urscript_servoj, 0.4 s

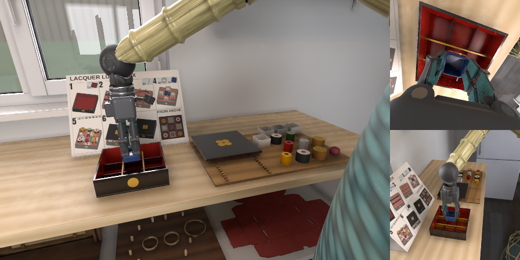R joints 128 -15 59 81 -40 -64 155, 618 359 92, -1 0 -100, -99 -15 1, 49. Torso joints 526. Base. Camera 29 233 356, 93 -10 -36, -11 -99 -3
servoj([2.2412, -0.2668, 1.0235, 1.4187, -0.7065, -1.1097, 2.6978])
rq_move(144)
set_torso([0.526])
set_base([0.000, 0.000, 0.0000])

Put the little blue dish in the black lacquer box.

servoj([2.2019, -0.2836, 0.9919, 1.4381, -0.7369, -1.0524, 2.7183])
rq_move(152)
set_base([0.000, 0.000, -0.0001])
